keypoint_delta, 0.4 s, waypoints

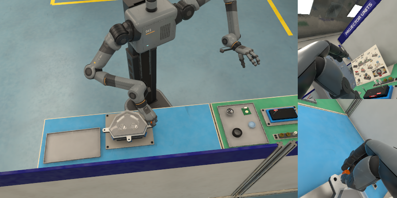R -13 1328 750, 2 100 -3, 63 -4 -77, 6, tips 16 37 122, 25 59 125, 6 60 125, -14 43 56. L 613 1215 1091, 45 62 -64, -36 79 50, 96, tips 17 11 123, 29 -103 125, 6 -105 125, -13 -40 66. Base. Camera 2322, -2 82 57, 100 2 0

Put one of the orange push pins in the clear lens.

R501512503503500496496500505t503511496i499493497m500495498r500500500 L500500499t500500500i501499500m500500500r500499499 B500500500
